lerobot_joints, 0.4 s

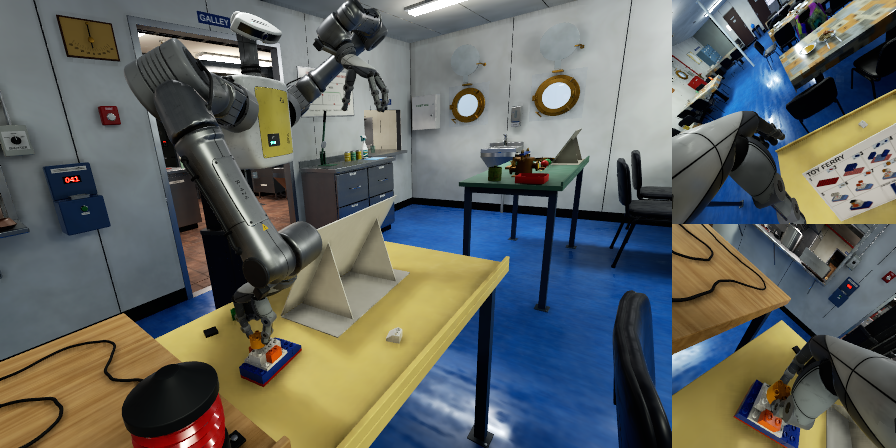R joints 61 81 -122 80 -57 67 4, 315 -551 90, -4 2 -100, -97 23 4, 14, tips 15 29 133, 16 70 135, 7 49 68, -11 47 60. L joints 122 44 -81 115 -87 78 -94, 432 -42 542, -9 5 -99, -97 21 10, 104, tips 9 10 133, 25 -112 135, 6 -113 135, -11 -113 131. Torso joints 821. Base. Camera 683 -1054 477, -32 91 -27, 95 31 -8
{"right_j1.pos": 61.2, "right_j2.pos": 80.6, "right_j3.pos": -122.1, "right_j4.pos": 80.3, "right_j5.pos": -57.2, "right_j6.pos": 66.9, "right_j7.pos": 3.8, "right_grip.pos": 13, "right_thumb_x.pos": 15.1, "right_thumb_y.pos": 29.2, "right_thumb_z.pos": 133.3, "right_index_x.pos": 16.3, "right_index_y.pos": 69.8, "right_index_z.pos": 134.7, "right_middle_x.pos": 7.4, "right_middle_y.pos": 48.7, "right_middle_z.pos": 67.6, "right_ring_x.pos": -11.5, "right_ring_y.pos": 47.0, "right_ring_z.pos": 60.1, "left_j1.pos": 121.6, "left_j2.pos": 44.0, "left_j3.pos": -81.0, "left_j4.pos": 114.6, "left_j5.pos": -87.0, "left_j6.pos": 78.4, "left_j7.pos": -94.3, "left_grip.pos": 100, "left_thumb_x.pos": 8.8, "left_thumb_y.pos": 9.9, "left_thumb_z.pos": 133.1, "left_index_x.pos": 24.9, "left_index_y.pos": -112.5, "left_index_z.pos": 134.8, "left_middle_x.pos": 6.5, "left_middle_y.pos": -112.6, "left_middle_z.pos": 135.3, "left_ring_x.pos": -11.4, "left_ring_y.pos": -113.2, "left_ring_z.pos": 131.3, "t1.pos": 821.3, "forward.pos": 0.0, "left.pos": 0.0, "turn_left.pos": 0.0}

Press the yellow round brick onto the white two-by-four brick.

{"right_j1.pos": 61.3, "right_j2.pos": 80.5, "right_j3.pos": -122.2, "right_j4.pos": 80.6, "right_j5.pos": -58.3, "right_j6.pos": 66.3, "right_j7.pos": 3.8, "right_grip.pos": 0, "right_thumb_x.pos": 18.1, "right_thumb_y.pos": 67.2, "right_thumb_z.pos": 116.4, "right_index_x.pos": 24.1, "right_index_y.pos": 31.7, "right_index_z.pos": 116.0, "right_middle_x.pos": 7.4, "right_middle_y.pos": 47.9, "right_middle_z.pos": 68.3, "right_ring_x.pos": -11.5, "right_ring_y.pos": 47.1, "right_ring_z.pos": 60.1, "left_j1.pos": 121.6, "left_j2.pos": 44.0, "left_j3.pos": -81.0, "left_j4.pos": 114.5, "left_j5.pos": -87.0, "left_j6.pos": 78.4, "left_j7.pos": -94.4, "left_grip.pos": 100, "left_thumb_x.pos": 8.8, "left_thumb_y.pos": 9.9, "left_thumb_z.pos": 133.1, "left_index_x.pos": 24.9, "left_index_y.pos": -112.5, "left_index_z.pos": 134.8, "left_middle_x.pos": 6.5, "left_middle_y.pos": -112.5, "left_middle_z.pos": 135.3, "left_ring_x.pos": -11.4, "left_ring_y.pos": -113.2, "left_ring_z.pos": 131.3, "t1.pos": 821.3, "forward.pos": 0.0, "left.pos": 0.0, "turn_left.pos": 0.0}
